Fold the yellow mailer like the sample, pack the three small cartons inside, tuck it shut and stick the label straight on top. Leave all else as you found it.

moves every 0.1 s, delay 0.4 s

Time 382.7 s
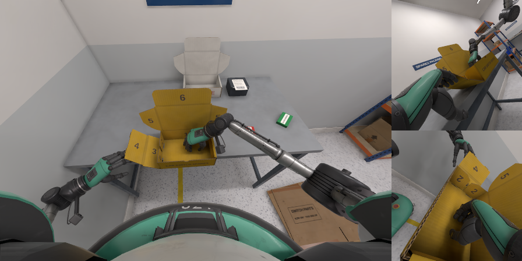C553 R496640324500600503400499502027t515528624i521569625m504570625r488570622l473572609e582589270 L429631303563563547450578463075t515499624i521409626m504408625r487408622l472407608e407590202 E500552

Rt502484501 L516485517501518498500i499497500
L517485518501518498500
Rt501489500 L522485519500517498500
Rt500492500 L527486519500515498500
Rt500496500 L532491517500511498500
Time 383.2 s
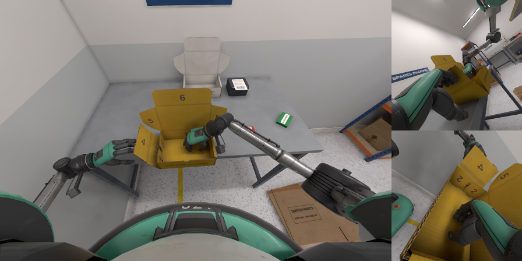C553 R496640324500600503400500502034t517521625i521570626m504570625r488570622l473572609e582589270 L436624310575560527444580480074t515499624i521410626m504408625r487408622l472407608e399591217 E500552

Rt499499500 L533496514500506499500i501498499
Rt499502500 L522499508
Rt499503500i501506500 L509500504
Rt498505500
Rt498506500
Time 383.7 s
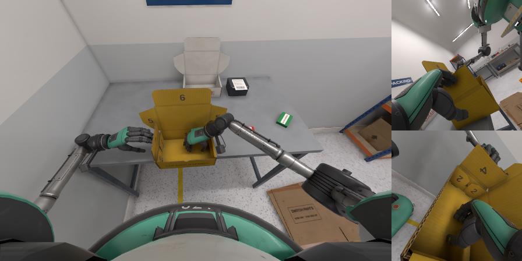C553 R496640324499600503400499502042t517514625i521571626m504570625r488570622l473572609e582589269 L450618317582557507443582496075t515499624i520408626m504408625r487408622l472407608e399593236 E500552

Rt498508500i501503501
Rt497509500 Lm500499500
Rt497510500i501502501
Rt497512499i501501501
Rt496513499 Li499499500
Rt496514498i501500501
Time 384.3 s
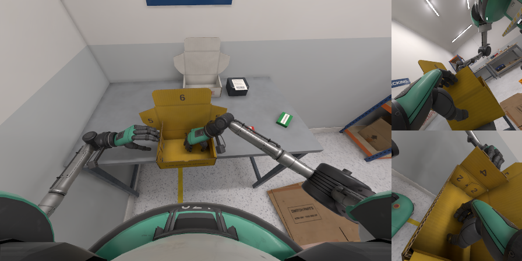C553 R497640324500600503400500503041t517516625i521573625m504570625r488570622l473572609e583589270 L454617319582557507443582496075t515499624i521408625m504409625r487408622l472407608e401594238 E500552

Rt497513498i500499500 Li499500501
Rt498512498 L501501502500501501500i500500501
Ri500499500 L508505505499501505500
Rt500507499 L514509507499501510500
Rt501505499i501499501 L515510507499500513500i500501500e494495505
Rt502503500i501499501 L512510506499500514500t500496500m500503500r500503500l500503501e491493504
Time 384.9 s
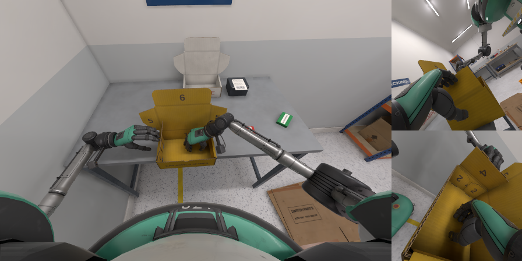C553 R497640324500600503400500503033t514523625i521572626m504570625r488570622l473572609e583589269 L454617319582557507443582496076t515499624i521407625m504408625r487408622l472407608e401594238 E500552

Rt502501500 L511510504498500515500i500503499m499505500r500504500e491494503
Rt502499500 L510511504498500515500t500494500r500505500l500504501
Rt503498500i500499500 L508511505500499515500i500504500m500505500r500504500
Rt503497500 L505510506501498515500i500505500m500505500r500503500
Rt503497501 L503508506504497514500t500496500i500503500m500501500l499498499
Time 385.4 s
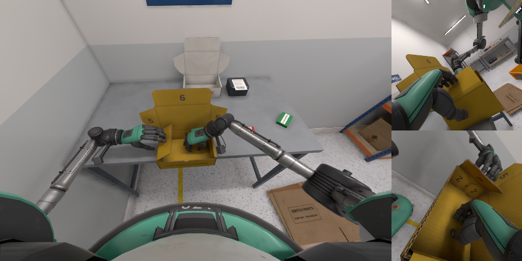C553 R496640324498600503400498503026t513530624i521570625m504570625r488570622l473572609e583589269 L459621320572569505431572496075t515498624i521408626m505407625r487408622l473408608e399593240 E500552

Rt504496501 L503507505506496513500t501493500i500504500m500501500r500503500l499499499
Rt504495501 L502506505508495512500t501492500i500505500m500502500r500503500l499500499
Rt505494502i500500501 L501506505509495512500t500493500i500506500m500503500r500504500l499501498
Rt505494502 L501506505509496512500t500495500i500506500m500504500r500504500l499501498
Rt505494502 L500506505508496513500t500496499i500506500m500504500r500505500l499502498
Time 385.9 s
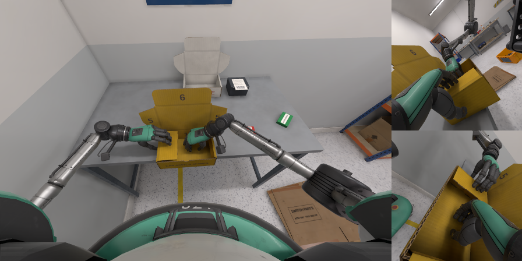C553 R496640324498600503400498502027t513528623i521570625m504570625r488570622l473572609e583589269 L462626322552585507415552495064t515491624i521413625m504412625r487414622l474416611e396590241 E500552

Rt504493501 L499505505508496513500t500496499i499506500m500504500r500504500l499502499
Rt504493501 L499505505509497512500t500497500i499506500m500503500r500504500l500502500
L499504505509498512500t500497500i499507500m500503500r500503500l500502500
Rt503494501 L499504505510498512500t500497500m500503500r500503500l500502500
Ri500501500 L499504505511498512500t500497500i500506500l500503500
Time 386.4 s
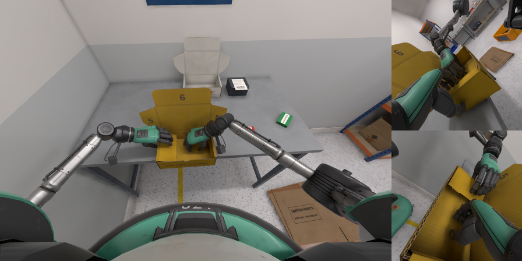C553 R496639324498600503400498502028t515527624i521570626m504570625r488570622l473572609e583589269 L462629325532592524406534494050t515482624i522417625m504416625r487420622l473419609e393588239 E500552

Rt502495501 L498505504512498512500i500506500m500502500r500502500l500503500
L497507504514499512500t500498500i500506500m500502500r500502500l500503500
L496509503516499511500t500498500i500506500m500503500r500503500
Rt501496501 L497509503517499508500t500497500i500506500r500503500l500502500
Rt500496501 L498507503517499504500t500496499i500506499m500503500r500503500l500502500
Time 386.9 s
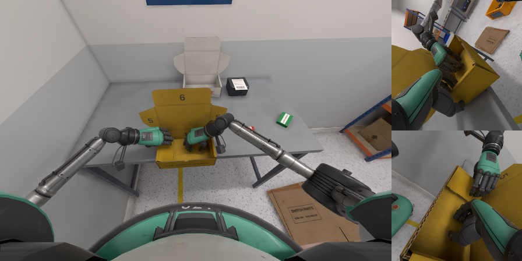C553 R496639324499600503400499502032t516523624i521570626m504570625r488570622l473572609e582589269 L461631327511591541401515494041t516477624i521421625m504421625r487425622l473423609e391586237 E500552

L499504503512500502500t500495499i500506499m500503500l500503500
Ri501500500 Lt500495499i500506499m500503500r500502500l500503500
Rt500496501i501499500 Lt500495499i500507499m500503500r500502500
Rt499496501 L499500502t500495499i500508499m500503500r500502500l500502500
Lt500494499i500508499m500503500r500502500l500502500
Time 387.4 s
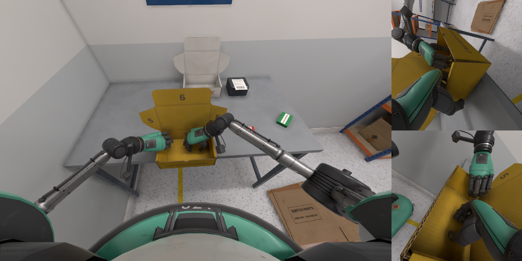C553 R496639324499600503400499502032t517523624i521570625m504570625r488570622l473572609e582589269 L459633329497576564400501493033t516473623i521426625m504425625r487429622l473427609e391586230 E500552

Rt498496501 L499499501t500494499i499509499m500503500r500502500l500502500
Lt501494498i499511498m500503499r500502500l500502500
L499500502t501493498i499512498m500504499r500503500l500503500
Rt497496501i500498500 Lt501491497i500513497
Lt501490497
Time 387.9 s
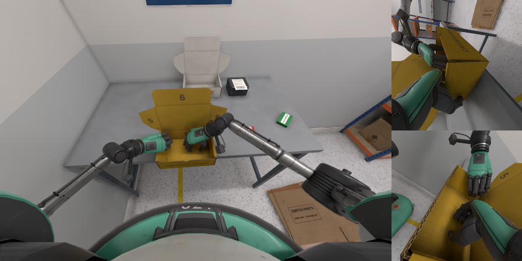C553 R496639324499600503400499503032t517523624i521571625m504570625r488570622l473572609e582589269 L459633329496573568400501493021t516465622i522428625m505430625r488433622l473431609e391586228 E500552

Rt497497501 Lt501489496i499514497m500503499
Rt496497501 Lt501488496m500504499r500501500
Lt501487495i499515496l500501500
Lt501485495i500516496m500505499
Lt501484494i500517496r500501500
Lt501483494i499518496m500505499
Ri501498500 Lt501482493i499519495m500506498r500502500l500501500
Rt496496500 Lt501481492
Ri500497500 L499500502t502479491i499520494m500507498r500505498l500502500
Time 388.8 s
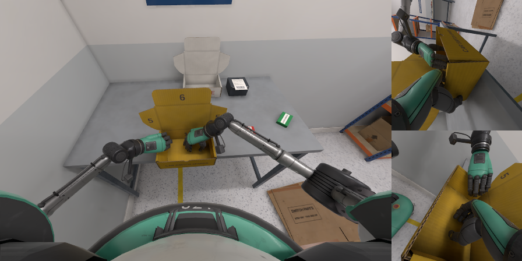C553 R496639324500600503400500503031t516524625i521570625m504570625r488570622l473572609e582589270 L459633329496573568400501493018t516464622i522429626m504432625r487436622l473434609e391586228 E500552

L499499502
Ri500498500 Lt502477490i499521494m500507498
Rt496497501 Lt502475489i499522494m500508498
Rt496498501
Lt502473487i499521493m500508497l500501500
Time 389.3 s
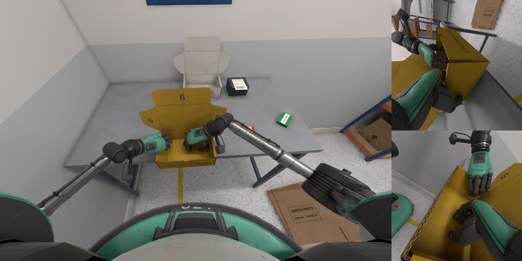C553 R496639324500600503400499503032t515523624i521569625m504570625r488570622l473572609e582589269 L459633329496573568400501494017t516464622i521430626m504433625r487437621l473436609e391586228 E500552

Rt495498500 Lt502472486i499520493l500502500
Ri501499500
Lt502474486m500505499r501504499l500502500
Rt495499500 Lt502472485i499516494m500506498
Ri501500500 L503498501
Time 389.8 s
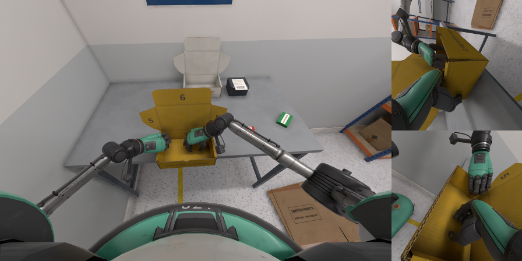C553 R496639324500600503400500503032t515523625i521569625m504570625r488570622l473572609e583589270 L458633329496573568400501493006t516460622i521438625m504438624r487439621l473437609e391586228 E500552

Lt503470483i499517493m501507498l500502500
Rt495500500 L502497501t503468482i498518493r500504499
Lt503467481i498519493m500508498
Ri500501500 Lt503467480i498520492m500508497r500505499l500502499
Lt503466479
Li499521491r501506498
Rt495500500
Ri500500501 L503498502t503468481i501519492m500507497l501501500
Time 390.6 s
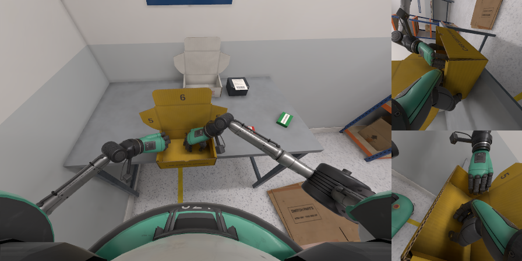C553 R497639324500600503400500503032t515523624i521569625m504570625r488570622l473572609e583589269 L458633329496574568400500494003t516458622i521440625m504440625r487439621l473440609e390585228 E500552

L503503502t502475487i502515494m500505498r500504499
L502509501t501480491i501511496m500503499r500503499
Rt495500500 L502515501t500483493i500509497m500502500
L502520501t500485494i500507498m500501500l499500500
L501520501t502487495i500506498r500502500
L501518501t505488496i499507498m500502499
Rt496500500 Ll501501500
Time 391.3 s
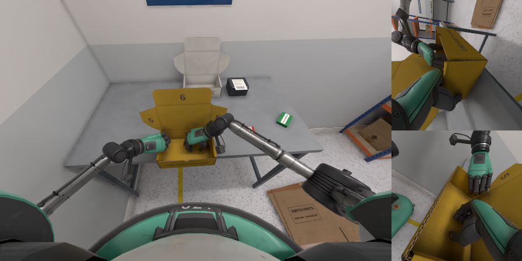C553 R497640324500600503400500503032t515523624i521569625m504570625r488570622l473572609e583589270 L458633330496573569400501494004t515459622i521441625m504440624r487440621l473440609e390586229 E500552

Lt506488496i500506498
L499516501t505488496i500505498r501502499
Ri501501500 Lt505489496
L499516501
Ri502501500 Li500504499r500501500
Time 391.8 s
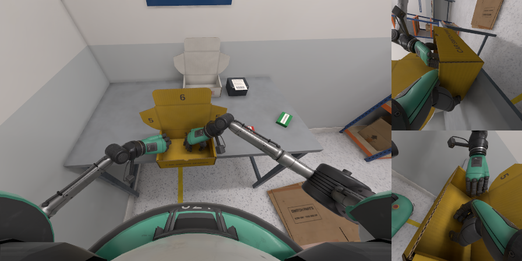C553 R496640325499600503400499503031t514524624i520570625m504570625r488570622l473572609e582589270 L459636330496574567400502493005t511462623i521443625m504441624r487441621l473441609e391587230 E500552

L499516501t505489497
Ri501500501
Rt497499501
hold
Rt498499500 Lm501500500
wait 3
R502507501 L499508501t505486495i500505498
R502503502 L499501502t506483493i500507497m499502499r500502499
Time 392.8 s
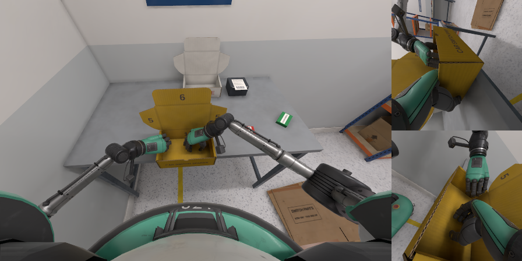C553 R496639324499600503400499503031t514524624i521570626m504570625r488570622l473572609e582589270 L459637330496575566400501493006t511463623i521443624m504441624r488442621l473441609e391587230 E500552

R501502509t499499501 L499500509t506482493
R501502517i499500500 L499500516i499509497m500503499
R500502525t501500500 L499500524t504483494
R500502531t501499500 L498501529t503486495i499508497m500502499
R499502534t501499500 L498501531t503484494i500509497m500503499
R500502534 L498501530t503483494
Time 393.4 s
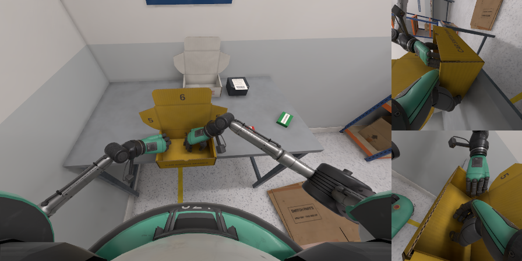C553 R497639324499600502400499502032t513523624i522570626m504570625r488570622l473572609e582589269 L459636330496575566400501493005t513462623i521442624m504441624r488441621l473441609e391586229 E500552

R500502529 L499501526
R500502523 L499501521t502487495i499508497r500502499
R500502514 L499501512t501496498i499503499m500501499r500501500
Ri500500499 L500501505t500501500i500499500m500499500r500499500l500499500
Rt499500499 Lt500501500i500498500m500498500l500498500
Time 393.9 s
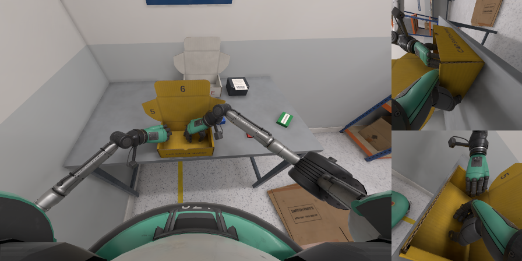C553 R496639339500600502400500502032t515523625i521570626m504570625r488570622l473572609e574586277 L458636344496574567400501494005t513461623i522442625m504441624r488441621l473441609e394589240 E500552

Lt500501500i500498500m500498500r500498500l500497500
L500501500t500502500i500498500m500497500r500497500l500497500
Ri500500501 Lt501507500i500494500m500494500r500494500l500493500
Lt501511500i500491500m500492500r500491500l500490500
Lt502509501m500494501
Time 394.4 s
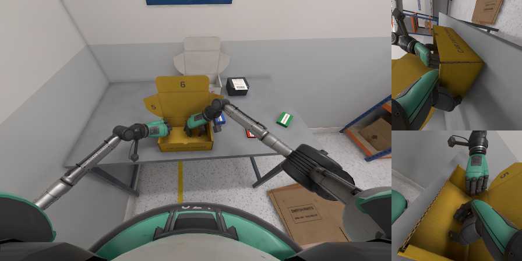C553 R496640345500600503400500502031t515524624i521570625m504570625r488570622l473572609e571585281 L458636349496574567400501494009t513464624i521440625m504440624r487440621l473439609e396589245 E500552

Rt500500501 Lt501506501
hold
Ri500501500 Lt501501500l499499500
R501499499 L500499499
R501483498i500501500 L500484494e497498493
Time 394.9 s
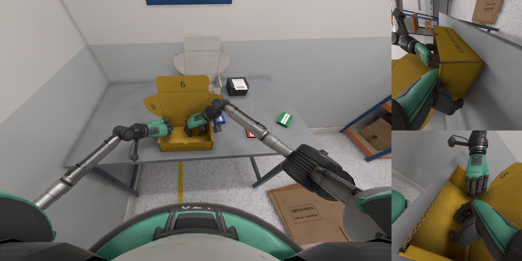C553 R496639345500600503400500502031t515523624i521569625m504570625r488570622l473572609e571585281 L458636349496574567400501494027t514474624i521432625m504431624r487431621l473429609e396589245 E500552

R500464496 L501468488
R500451495 L502457484
R503452493500501500500t500498500i500502500m500502500r500502500l500503500 L501457483500499500500t500503500i500497500m500497500r500497500l500497500
R514457491500505501500t500492500i500508500m500508500r500508500l500508500 L497461484496497498500t500509500i500491500m500491500r500491500l500492500
R527464488499510502500t500487500i500513500m500513500r500513500l500512500 L494468484492493495500t500514500i500486500m500486500r500486500l500487500
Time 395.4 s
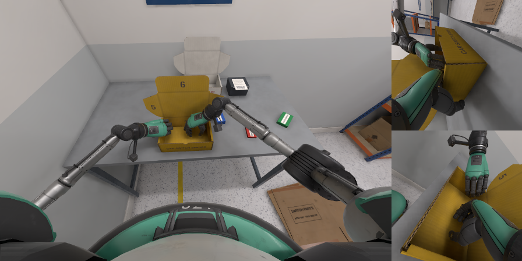C553 R496635344500600503400500502032t515523625i521570625m504570625r488570622l473572609e572584280 L458632348496574567400501494030t515476624i521431625m504431625r487430621l472427609e396589243 E500552

R540473485499515503500t500484500i500516500m500516500r500515500l500515500 L491477486489491494500t500517500i500484500m500483500r500484500l501488500
R548480483499518503500t500487500i500513500m500513500r500513500l500512499 L489484487487489493500t500513500i500488500r500488500l501491499
R552484482499520503500l500506499 L488488488486489493500m500493500e496497496
R551484482499520503500l500502499 L488489488486489493500
R551484482500520503500 L487490489487489493500l500499500
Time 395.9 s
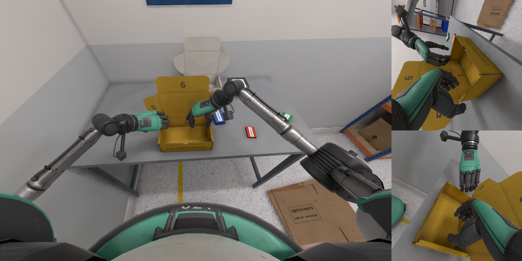C553 R503614340498600503401498512052t515514625i521581626m504581625r488581622l473583609e582581279 L456613339496578562401504487053t515487624i521419625m504419625r487418622l472416609e389584240 E500552

R547484484500518503500 L487490489487489493500
R530490490499511502500l500499501 L487491489486489493500l500499500
R512497496 L487491489486489493500l499498499
Rl500500501 L487491490486488493500
Rl500501500 L486490490486488493500
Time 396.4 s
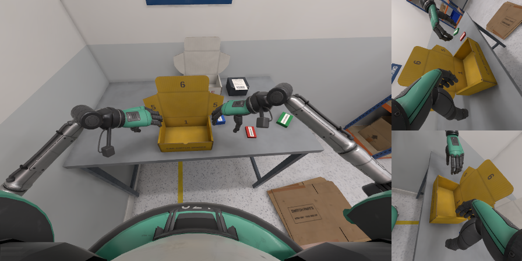C553 R529605331494600504411492546072t515503625i521591626m504591625r488591622l473592608e605576259 L450608332496591540406511467072t515497624i521410625m504409625r487409622l473409608e386581237 E500552

L487490489486489493500
L488491489488490493500
L492494493492493496500
hold
hold
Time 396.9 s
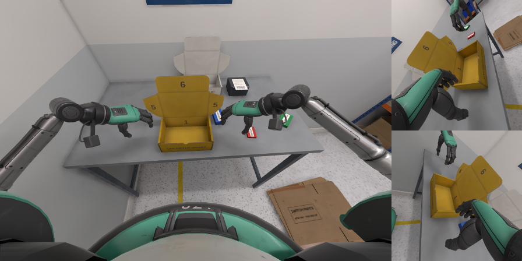C553 R534603329493600504414492551072t515503625i521591626m504591625r488591622l473592608e612571252 L443603326503599516416511446072t515497624i521410625m504409625r487409622l473410609e384578235 E500552

hold
hold
hold
L500500498
hold
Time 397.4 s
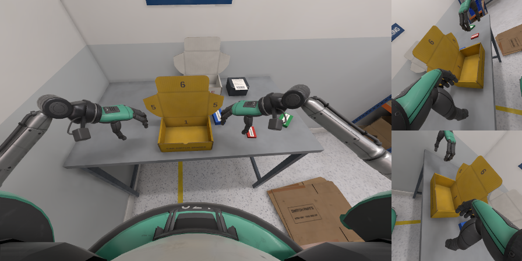C553 R534603329493600504414492551072t515503625i521591626m504591625r488591622l473592608e612571253 L440601323507600507422510439072t515497624i521410625m504409625r487409622l473410609e382577234 E500552

hold
hold
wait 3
B502496503
B507485512
B515471525
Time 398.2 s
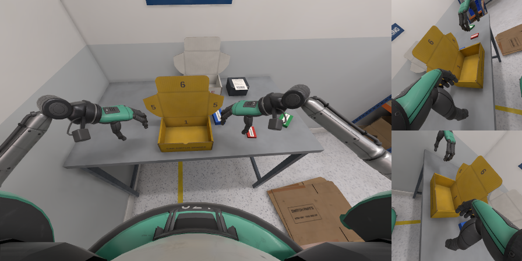C553 R534603329493600504414492551072t515503625i521591626m504591625r488591622l473592608e612571253 L440602323507600507421509439072t515497624i521410625m504409625r487409622l473410609e382577233 E500552

B521460534
R507502504 B523456536
B520461532
B514474522
hold
hold
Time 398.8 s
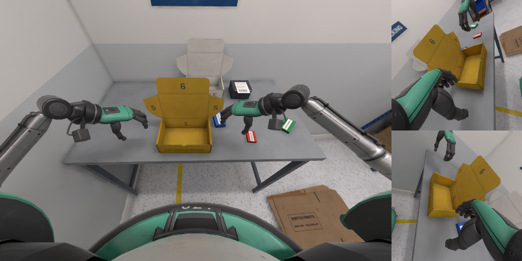C553 R535603329493600504414492551072t515503625i521591626m504591625r488591622l473592608e613571254 L441602323507599507422510439072t515497624i521410625m504409625r487409622l473411609e384577234 E500551

hold
hold
hold
hold
hold
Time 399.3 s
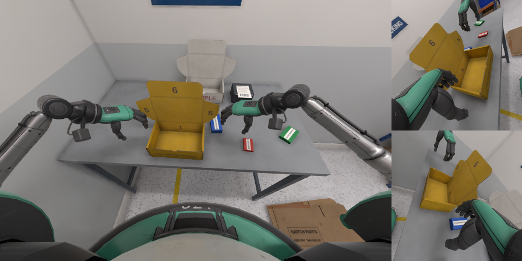C553 R534603329492600503414492551072t515503625i521591626m504591625r488591622l473592608e611571252 L440602322506600507421509439072t515497624i521410625m504409625r487409622l473410609e382576233 E500552

hold
hold
hold
hold
hold
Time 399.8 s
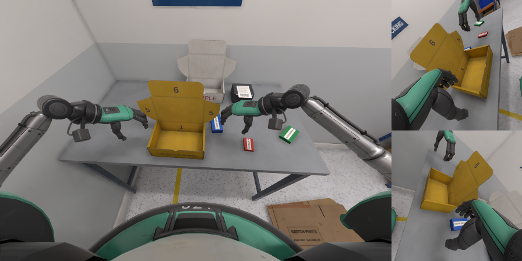C553 R534603329492600504414492551072t515503625i521591626m504591625r488591622l473592608e611571252 L440601322506600507421509439072t515497624i521410625m504409625r487409622l473411609e381576233 E500552

hold
hold
hold
hold
hold
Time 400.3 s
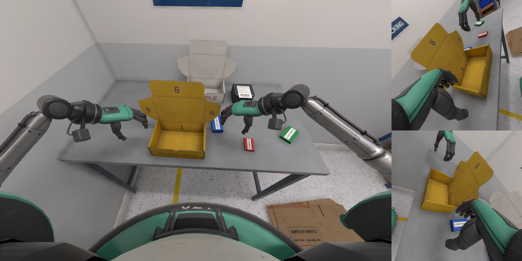C553 R534603329493600504414492551072t515503625i521591626m504591625r488591622l473592608e611571253 L440602323506600507421509439072t515497624i521410625m504409625r487409622l473410609e382577233 E500552

R501499500
hold
hold
hold
R510506517499493498500t500493500i500506500m500506500r500507500l500505498 L491499500
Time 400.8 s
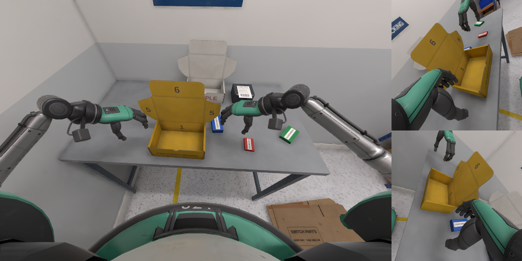C553 R534603329493600504414492551072t515503625i521591626m504591625r488591622l473592608e612571253 L440602323507600507421509439072t515497624i521410625m504409625r487409622l473411609e382577233 E500552

R520513534499485497500 L483498501
R524516544499481497500 L478498502
R521515544499481497500 L477498502
R512512540499481496500 L477498502
R501509535499481497500 L478497501
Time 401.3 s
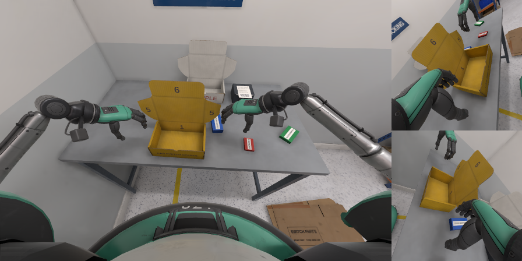C553 R538605336495600502410494543083t515498625i521596626m504595625r488596622l473596606e609572258 L437601323507600507421510439072t515497624i521410625m504409625r487409622l473411609e382576233 E500551

R484505529500481498500 L478497501
R469502525501482499500 L479498501
R458500522501482499500 L486499501
R457499519500482499500
R472498511500488499500
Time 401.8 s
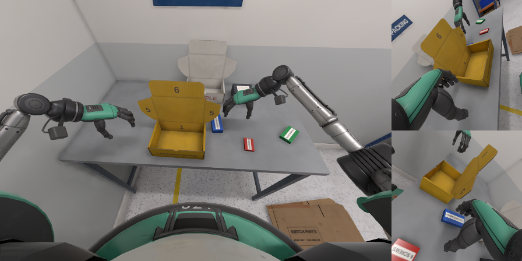C553 R543611353499600499401499513085t515496625i521597626m504596625r488598622l473597606e597573274 L427600324507600507422510439072t515497624i521410625m504409625r487409622l473411609e381575230 E500552

R490499504
R501500500501500500500
hold
hold
hold
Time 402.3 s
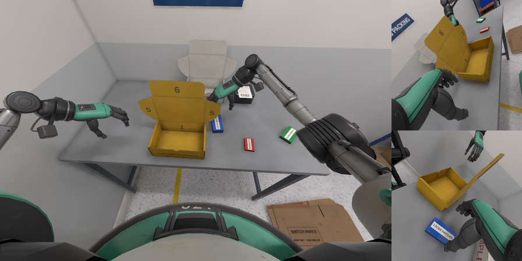C553 R527611362500600499401500486085t515496625i521597626m504596625r488598622l473597606e577567291 L422600324507600507422509439072t515497624i521410625m504409625r487409622l473411609e381574229 E500552

R499501501 L499500500
hold
hold
hold
hold
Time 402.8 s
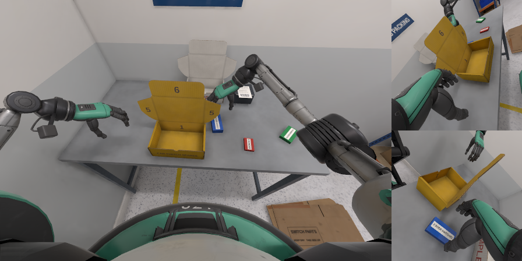C553 R527611362500600500401500486085t515496625i521597626m504596625r488598622l473597606e576568292 L422600324506600507421509439072t515497624i521410625m504409625r487409622l473411609e381574229 E500552

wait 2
R500518501500503500500t500503500i500496500m500495500r500495500l500497502
R499535503500506500500
R499545502500507500500t500503500i500496500
R499541503500506500500t500503500
R499534502501504500500t500502500
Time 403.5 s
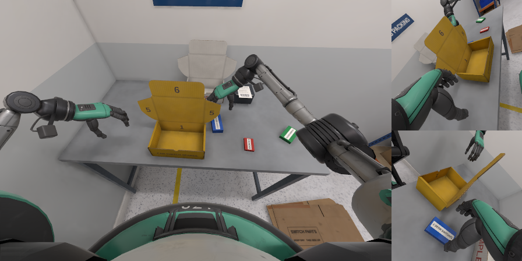C553 R526611363500600500401500486085t515496625i521597626m504596625r488598622l473597606e576568292 L422600324506600507421509439072t515497624i521410625m504409625r487409622l473411609e381574229 E500552

R499527501501502500500t500506500i500497500m500498500
R500523500t500498500i500501500m501500500
R500521499t500502500i500498500m500499500
R500513499t500499500i500501500m500501500l500499501
hold
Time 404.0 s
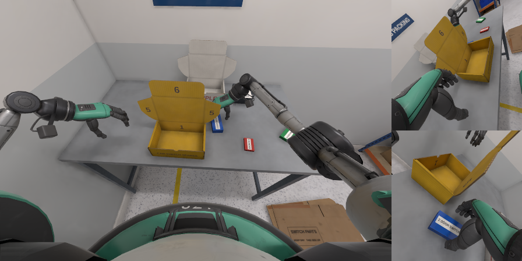C553 R526630364500600499400500496076t515501625i521592626m504592625r488593622l473594607e572573290 L422600324506600507421509439072t515497624i521410625m504409625r487409622l473411609e381574229 E500552

Rl500499500
R501499500i500498500m500497500r500498500l500498501
Rt500502500i500496500m500495500r500495500l499494501
Rm500495500
Ri500496500m500495500r500495500l500496500
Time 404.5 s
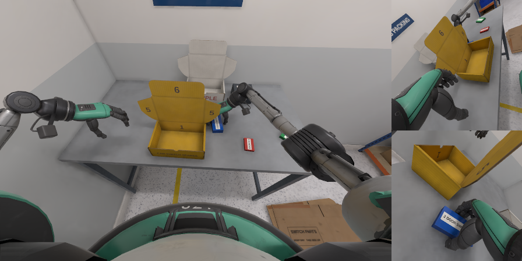C553 R526639364500600500400500496074t515503625i521591626m504591625r488593622l473593608e569575289 L422600324506600507421509439072t515497624i521410625m504409625r487409622l473411609e381574229 E500552

Rt500502500i500496500m500495500r500495500l500496500
Ri500496500m500495500r500495500l500496500
Rt500502500i500496500m500495500r500495500l500496500
Rt500502500i500496500m500495500r500495500l500496500
Ri500495500m500495500r500495500l500496500
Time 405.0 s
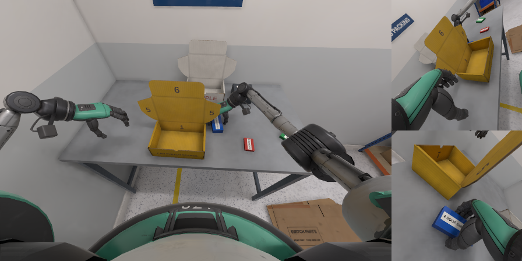C553 R526639364500600500400500496067t515504625i521587626m504586625r488588622l473585609e570575289 L422600324506600507421509439072t515497624i521410625m504409625r487409622l473411609e381574229 E500552

Rt500503500i500495500m500495500r500495500l500496500
Ri500495500m500495500r500495500l500496500
Rt500499500i500494500m500499500r500495500l500496500
Rt500498500i500494500r500495500l500496500
Rt500501500i500499500m500499500r500495500l500497500
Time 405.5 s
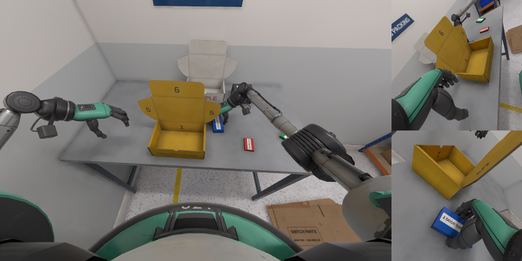C553 R526639364500600500400500496058t515507625i521580626m504578625r488580622l473579609e570575289 L422600324506600507421509439072t515497624i521410625m504409625r487409622l473411609e381574229 E500552

Rt500507499i500499499m500498499
Rt501513499i500498499m500496499r500499500
R500497500t500513500i500494499r500497499
R500485500
R500472500t499513499i500491499m500494499l500497500
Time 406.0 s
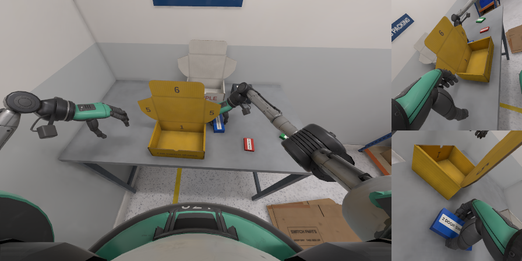C553 R526639364500600500400500496055t515505625i521574626m504575626r488573622l473572609e570575290 L422600324506600507421509439072t515497624i521410625m504409625r487409622l473411609e381574229 E500552

R500464500t499513499m500495499
R500465500
R500477500e508493502
R500491500
hold
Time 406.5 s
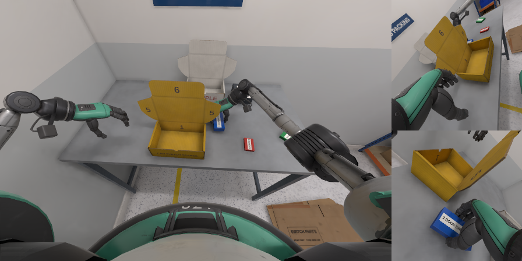C553 R526631364500600500400500496051t516507625i521573625m504573625r488572622l473570609e573573289 L422600324506600507421509439072t515497624i521410625m504409625r487409622l473411609e381574229 E500552

hold
hold
hold
hold
R513486494500505500500
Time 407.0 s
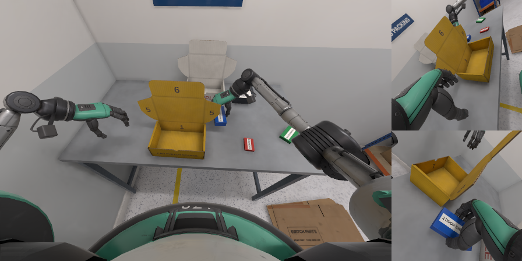C553 R526623364500600500400500496051t515507624i521573625m504573625r488572622l473569609e575572290 L422600324506600507422509439072t515497624i521410625m504409625r487409622l473411609e381574229 E500552

R528473487500510500500
R542472480500514500500
R544480475499516501500
R535486468499518501500
R520489462499519500500
R501492456499520499500
R486494452499519500500
